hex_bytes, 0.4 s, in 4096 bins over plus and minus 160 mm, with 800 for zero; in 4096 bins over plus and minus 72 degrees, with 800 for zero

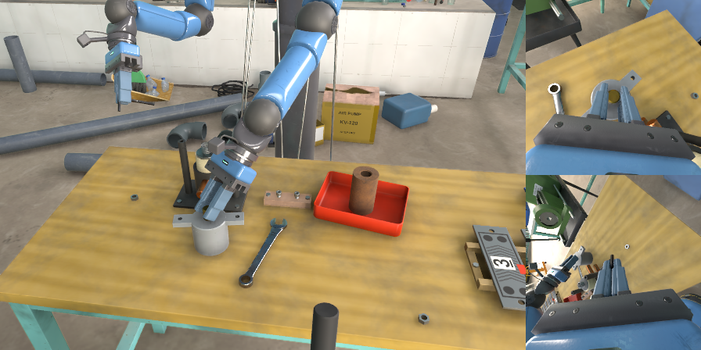R -343 437 940, 5 74 -67, -68 52 52, 5. L -125 567 672, -53 73 -44, -64 0 77, 22. Base. Camera 662, -1 58 81, 100 2 0

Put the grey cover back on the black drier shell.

800800800800800800FFF91E8086CF800800800E2F800800800
